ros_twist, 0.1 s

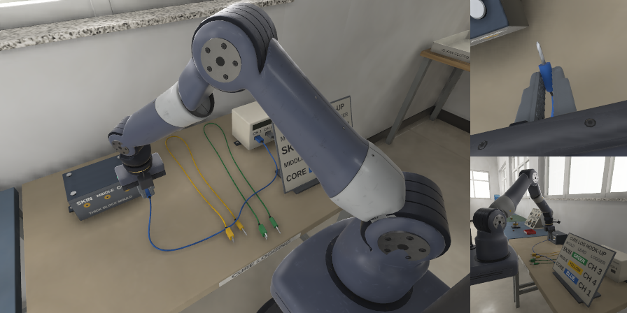R 542 307 69, 16 0 -99, -2 -100 0, 12. Base. Camera -18 364 645, 64 -40 -66, -53 -85 -1

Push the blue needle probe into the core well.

twist: {linear: {x: 0.026, y: 0.118, z: -0.028}, angular: {x: 0.00, y: 0.00, z: 0.00}}
gripper: {position: 0.000}
cmd_vel: {linear: {x: 0.000, y: 0.000}, angular: {z: 0.00}}
